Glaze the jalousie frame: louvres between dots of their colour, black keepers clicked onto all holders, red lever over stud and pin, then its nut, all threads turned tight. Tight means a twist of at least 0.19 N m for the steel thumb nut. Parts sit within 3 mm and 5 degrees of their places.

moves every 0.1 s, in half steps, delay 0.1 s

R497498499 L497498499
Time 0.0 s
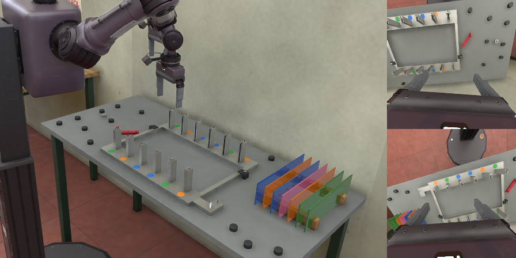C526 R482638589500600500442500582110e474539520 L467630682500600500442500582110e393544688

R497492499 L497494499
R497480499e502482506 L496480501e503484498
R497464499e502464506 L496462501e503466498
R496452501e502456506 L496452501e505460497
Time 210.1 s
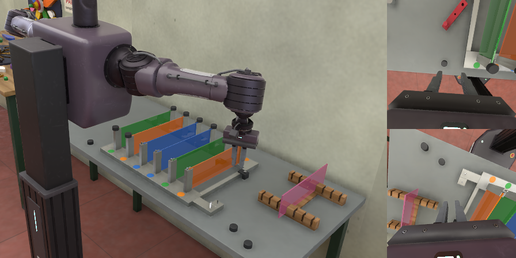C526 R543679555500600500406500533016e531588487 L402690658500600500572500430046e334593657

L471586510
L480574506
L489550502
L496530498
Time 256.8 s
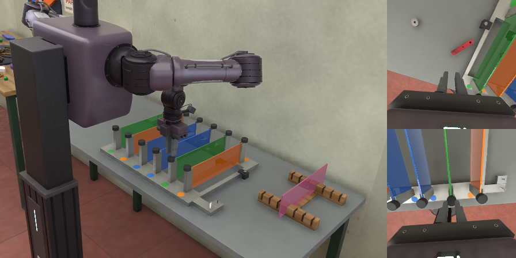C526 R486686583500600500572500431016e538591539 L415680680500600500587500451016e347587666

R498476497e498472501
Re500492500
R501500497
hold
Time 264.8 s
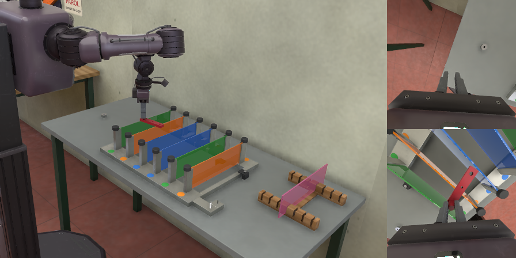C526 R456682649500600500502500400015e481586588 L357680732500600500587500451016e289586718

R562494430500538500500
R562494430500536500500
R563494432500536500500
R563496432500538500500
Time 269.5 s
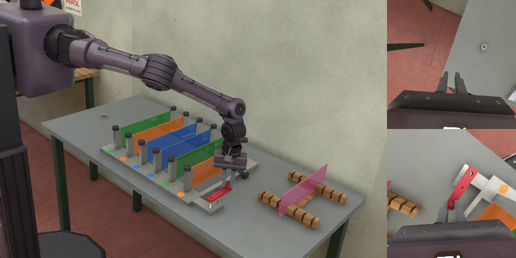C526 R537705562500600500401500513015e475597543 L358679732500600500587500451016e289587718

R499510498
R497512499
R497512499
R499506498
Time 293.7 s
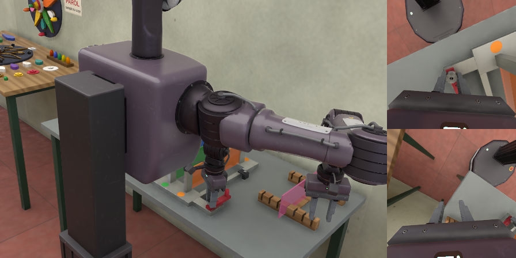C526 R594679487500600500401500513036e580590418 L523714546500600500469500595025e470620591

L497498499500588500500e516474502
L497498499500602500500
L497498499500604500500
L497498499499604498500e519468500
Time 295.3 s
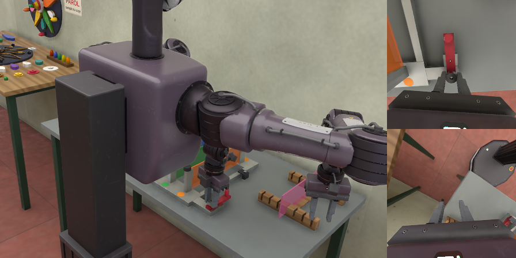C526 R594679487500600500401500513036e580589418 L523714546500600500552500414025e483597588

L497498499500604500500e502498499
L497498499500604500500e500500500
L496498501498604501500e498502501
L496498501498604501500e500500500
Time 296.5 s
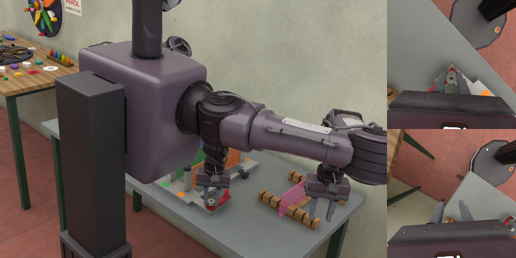C526 R594679487500600500401500513036e580590418 L523714546500600500401500512025e485595587

hold
L496498501500500500513
hold
hold
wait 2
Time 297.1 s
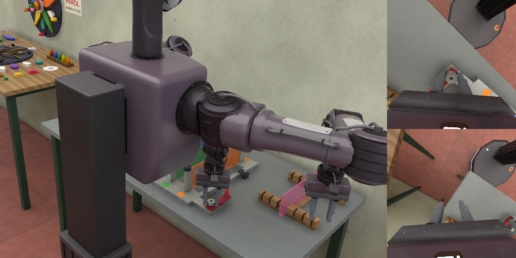C526 R594679487500600500401500513036e580590418 L522714546500600500401500513037e484594587

hold
hold
hold
L499500498500476500500
L499500498500434500500
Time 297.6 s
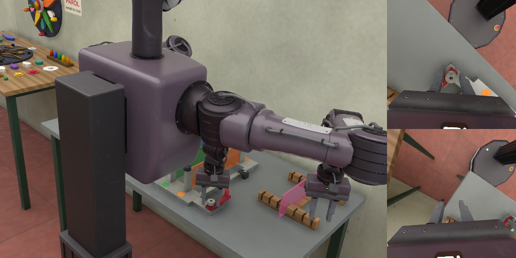C526 R594679487500600500401500513036e580590418 L522714546500600500401500511038e484594587

L498500501500406500500
L497500502500398500500
L497498502500396500500
L497498499500396500500
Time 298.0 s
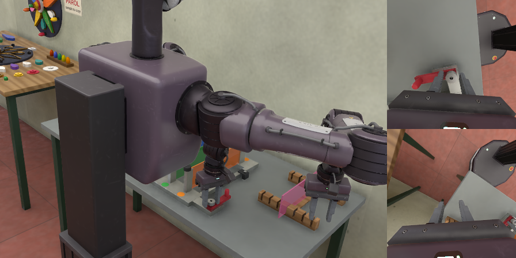C526 R594679487500600500401500513036e580590418 L522714546500600500417500444038e481601590

L499498498500396500500
L497500499500396500500
L497500499500398500500
L498498501501396502500
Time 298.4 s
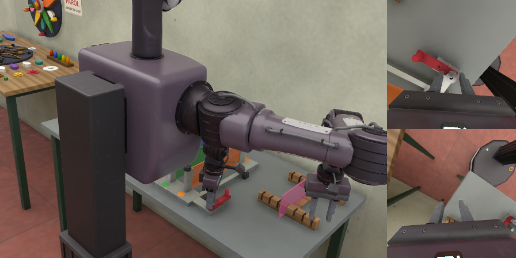C526 R594679487500600500401500513036e580590418 L522714546500600499482499402038e476609592

L498498501501396502500
L497500499502398499500
L497500499502396499500
L497498499500396500500
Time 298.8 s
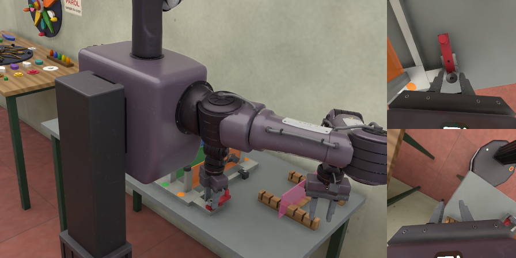C526 R594679487500600500401500513036e580590418 L522714546500600500557500418038e472616592

L497498499500396500500e498508497
L497500499500396500500e503500498
L497500499500396500500e504496499
L497500499500396500500
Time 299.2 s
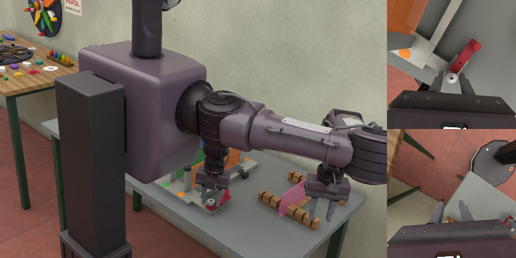C526 R594679487500600500401500513036e580589418 L522714546500600500599500484038e470619591

L500498500500396500500e503500498
L496498501500396500500e503500498
L498498501500398500500e504496499
L497500499500396500500e503500498
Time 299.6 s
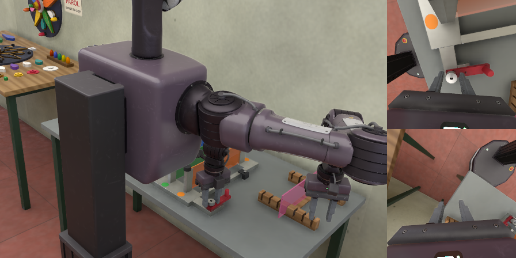C526 R594679487500600500401500513036e580590418 L522714546500600500581500559038e470619592

L497498499500396500500e503498498
L497498499500396500500e501504497
L497498499500396500500e503500498
L497500499500396500500e502502499
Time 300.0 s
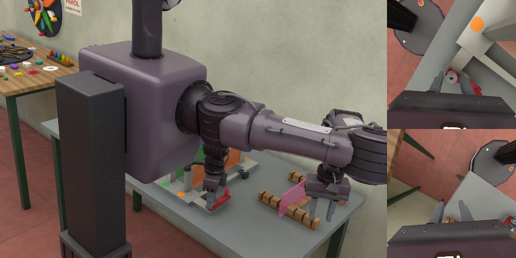C526 R594679487500600500401500513036e580589418 L523714546500600500514500599038e470619591

L498498501500420500500
L497500499500462500500
hold
L497498499
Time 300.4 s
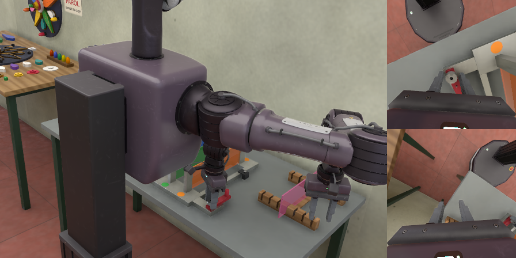C526 R594679487500600500401500513036e580590418 L522714546500600500468500595038e469621591

L498498501500500500462
hold
hold
hold
hold
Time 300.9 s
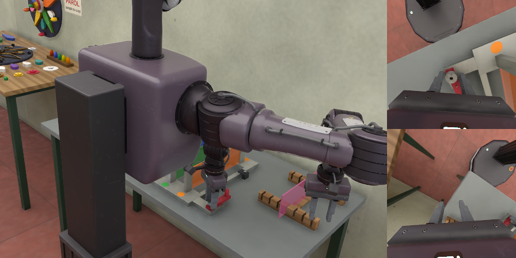C526 R594679487500600500401500513036e580590418 L523714546500600500468500595038e469621591

hold
hold
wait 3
L497498499500544500500
L497498499500588500500e516474502
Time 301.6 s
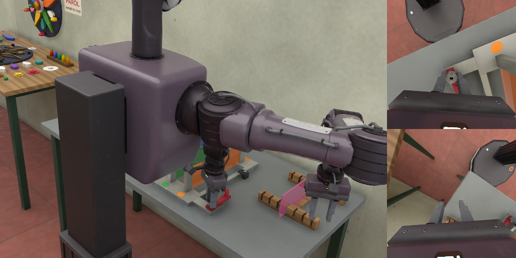C526 R594679487500600500401500513036e580590418 L523714546500600500468500595026e469621591

L497498499500604500500
L497498499500604500500
L497498499500604500500e518466502
L497498499500604500500
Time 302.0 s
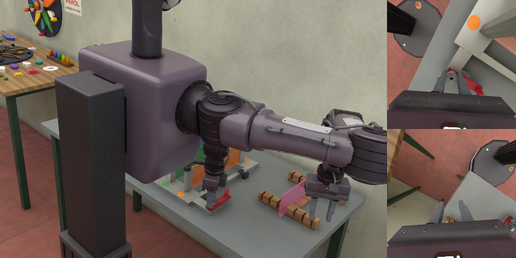C526 R594679487500600500401500513036e581589418 L523714546500600500540500592026e472615592

L497498499500604500500
L497498499500604500500
L497498499500602500500e522468493
L497498499500602500500
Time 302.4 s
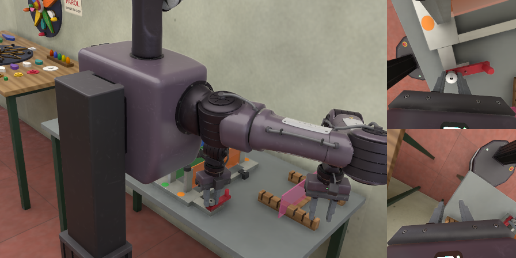C526 R594679487500600500401500513036e580590418 L523714546500600500593500536026e476608591

L497498499498604501500
L497498499498604501500e521462491
L497498499498604501500
L497498499498604501500e517476489
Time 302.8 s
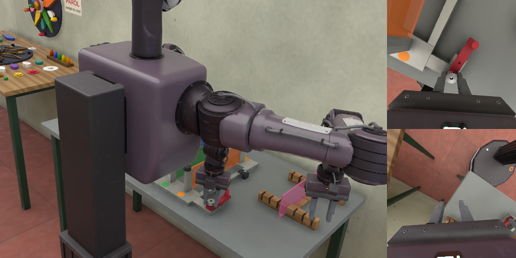C526 R594679487500600500401500513036e580590418 L523714546500600500591500459026e481601589

L497498499498604501500e508486494
L497498499498604501500e502498499
L497498499500604500500e498504501
L497498499500602500500e502498499
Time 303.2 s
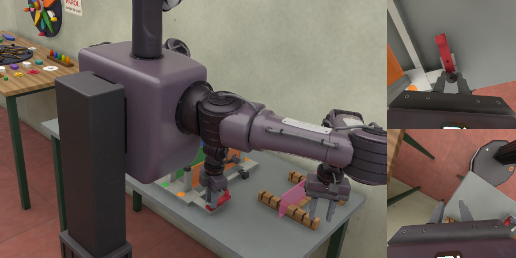C526 R594679487500600500401500513036e580590418 L523714546500600500534500406026e483597588

L497498499500602500500e502498499
L497498499500604500500e498504501
L497498499500604500500e500500500
L497498499500604500500e502498499
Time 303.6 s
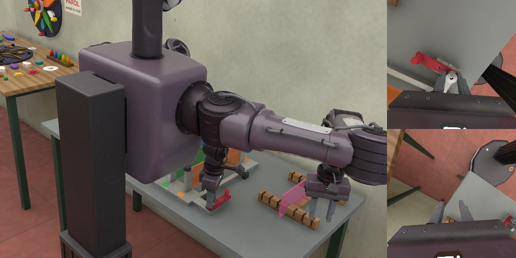C526 R594679487500600500401500513036e580590417 L523714546500600500458500409026e483597588

L497498499500604500500e503496498
L497496499500604500500e502498499
L497496499500604500500e497506502
L497496499500596500500
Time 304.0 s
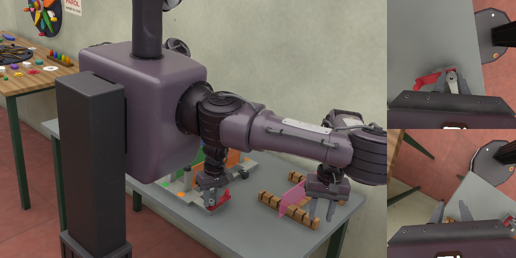C526 R594679487500600500401500513036e580590417 L523714546500600500406500467026e483597588

L497496499500560500500
hold
hold
L497496499500500500500
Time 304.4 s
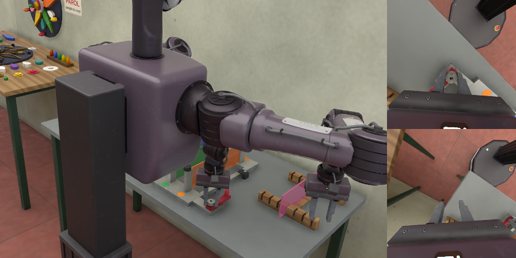C526 R594679487500600500401500513036e580590417 L523714546500600500401500512026e484596588

L497496499500500500512
hold
hold
hold
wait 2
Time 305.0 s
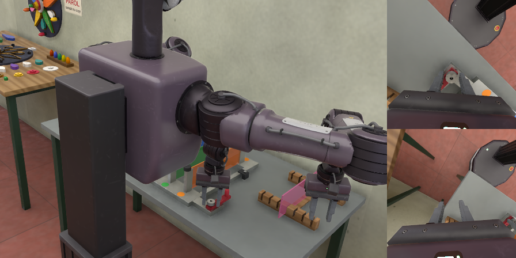C526 R594679487500600500401500513036e580590417 L523714546500600500401500512038e484595587

hold
hold
L497502499500494500500
L497502499500456500500
L497500499500416500500
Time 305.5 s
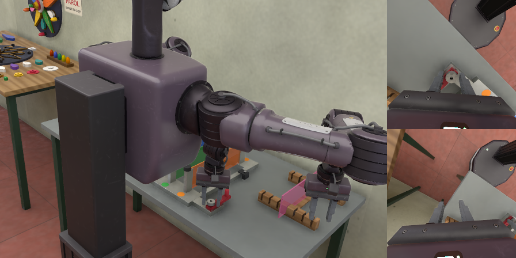C526 R594679487500600500401500513036e580590418 L523714546500600500401500511038e484596587

L496498501500400500500
L497498502500398500500
L497500499500396500500
L497500499500396500500
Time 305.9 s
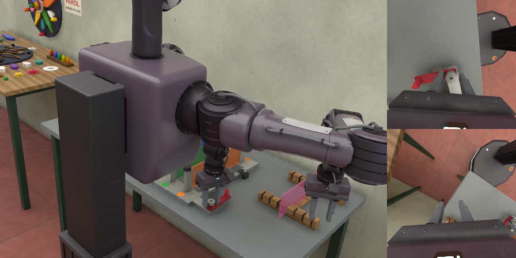C526 R594679487500600500401500513036e580590418 L523714546500600500417500444038e479603590

L497498499500396500500
L497498499500396500500
L498500501501396502500
L498500501501396502500
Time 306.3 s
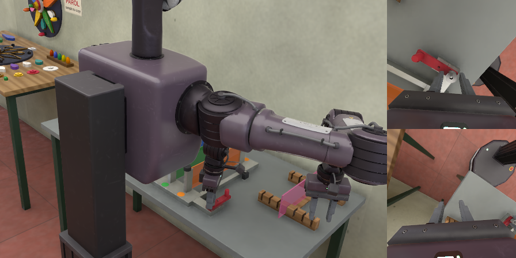C526 R594679487500600500401500513036e580590418 L522714546500600499483499401038e475611592

L497498499502396499500
L497498499502396499500
L497500499500398500500
L497500499500398500500e496510498
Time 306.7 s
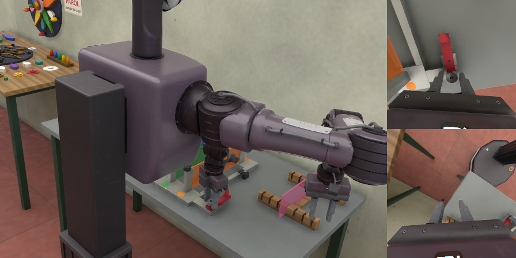C526 R594679487500600500401500513036e580590418 L522714546500600500558500419038e471618592

L497498499500396500500e502500499
L500498500500396500500e504496499
L497500499500396500500e502502499
L497498499500396500500e503500498
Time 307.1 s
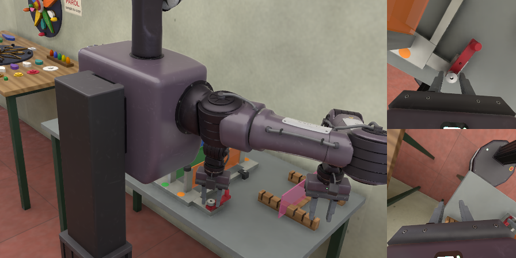C526 R594679487500600500401500513036e580590418 L523714546500600500599500485038e470619591

L497498499500396500500e501504497
L497498499500396500500e503500498
L496500501500396500500e503500498
L498500501500396500500e503500498
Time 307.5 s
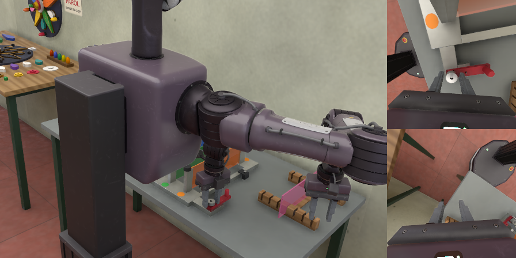C526 R594679487500600500401500513036e580590418 L522714546500600500580500560038e470619591

L497500499500396500500e501504497
L497498499500396500500e503500498
L497498499500396500500e502500499
L498498501500404500500
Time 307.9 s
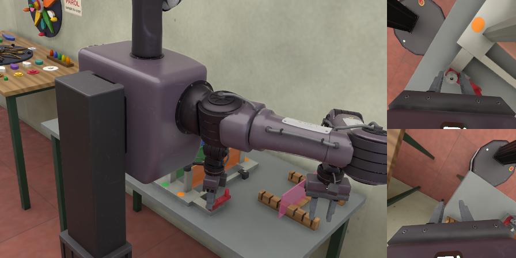C526 R594679487500600500401500513036e580590418 L522714546500600500513500599038e470619591

L498498501500440500500
hold
L497500499500498500500
L497500499500500500462
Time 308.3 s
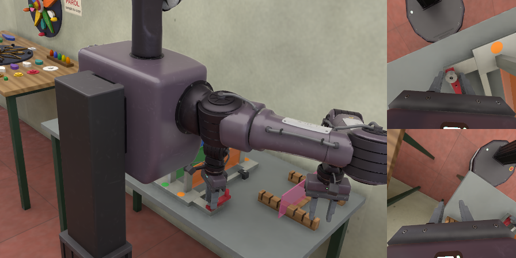C526 R594679487500600500401500513036e580590418 L523714546500600500468500595038e469621591

hold
hold
hold
hold
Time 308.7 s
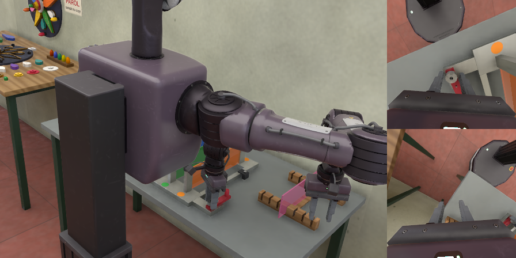C526 R594679487500600500401500513036e580590418 L523714546500600500467500595034e469621591

hold
hold
hold
L497498499500544500500
L497498499500588500500e517474503
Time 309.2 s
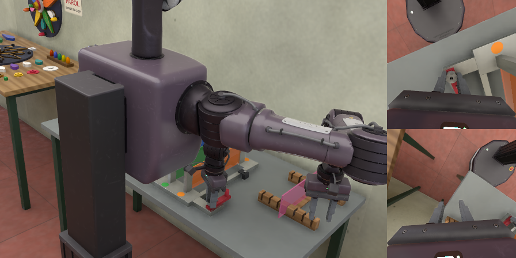C526 R594679487500600500401500513036e580590418 L523714546500600500472500596025e469621591

L497498499500602500500
L497498499500604500500
L497498499500604500500e517468501
L497498499500604500500
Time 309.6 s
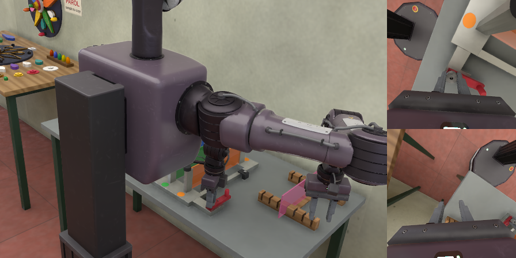C526 R594679487500600500401500513036e580590418 L523714546500600500547500588025e472616592

L497498499500604500500
L497498499500604500500e521470496
L497498499500604500500
L497498499500602500500e522466493
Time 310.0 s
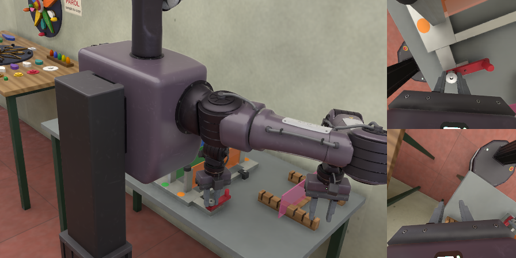C526 R594679487500600500401500513036e580589418 L523714546500600500596500528025e476609591

L497498499500602500500
L497498499498604501500
L497498499498604501500e524464486
L497498499498604501500
